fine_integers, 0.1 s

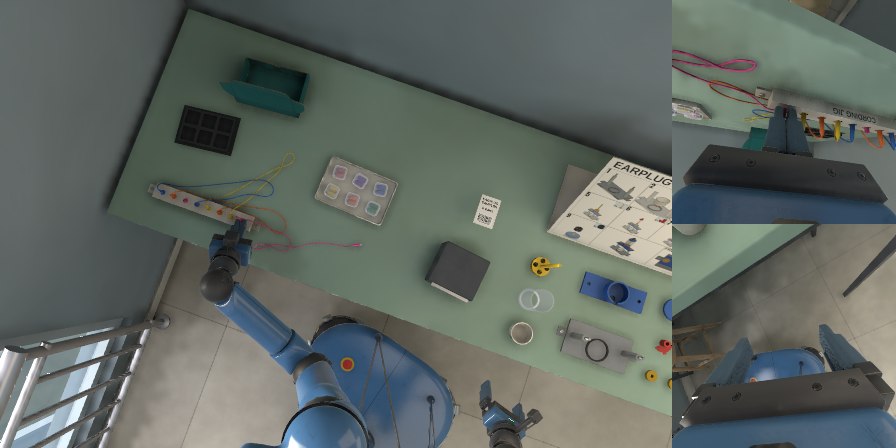R 297 -184 765, 49 8 -87, -2 -99 -10, 94. L 276 626 841, 61 30 -73, -43 90 1, 5. Base. Camera 303 349 2245, 8 6 -99, 57 -82 0
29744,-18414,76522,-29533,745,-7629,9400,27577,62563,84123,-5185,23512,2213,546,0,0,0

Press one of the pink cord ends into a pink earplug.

29798,-18271,76576,-29555,738,-7623,9400,27630,62544,83623,-5288,23763,2048,41,-3,4,5
